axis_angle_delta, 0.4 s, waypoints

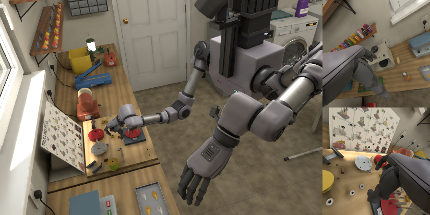R 572 -357 130, 0 -1 -100, 49 -87 1, 39, tips 15 8 120, 24 80 114, 5 44 74, -11 40 67, -27 37 60. L 592 425 556, 0 0 -100, -100 0 0, 96, tips 15 12 123, 26 -105 124, 5 -106 125, -16 -106 122, -40 -102 103. Base. Camera 881 769 1127, -39 -71 -59, -85 53 -7

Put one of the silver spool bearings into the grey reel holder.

right position: -0.2 -0.3 -9.5; rotation: -0.14 -0.23 0.96 3.7; gripper: 2.1; thumb: 0.0 1.3 -1.1; index: 0.0 -1.0 -0.4; middle: 0.0 0.0 0.0; ring: 0.0 0.0 0.1; little: 0.0 0.0 0.0
base: 0.0 0.0 0.0
